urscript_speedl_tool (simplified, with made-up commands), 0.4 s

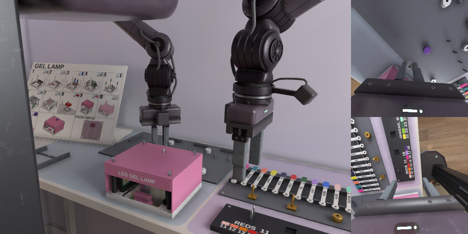R 135 232 509, 0 100 0, -55 0 -84, 70. L -42 317 822, 0 100 0, 96 0 26, 18. Base. Camera 375, 0 27 96, 100 -1 0

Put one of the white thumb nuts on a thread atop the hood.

right: speedl(in_tool([0.001, 0.000, 0.000, 0.00, 0.00, 0.00]), a=5)
right: rq_move(93)
left: speedl(in_tool([-0.231, 0.084, -0.137, -0.01, -0.02, -0.06]), a=5)
left: rq_move(255)
set_base([0.000, 0.000, 0.000])
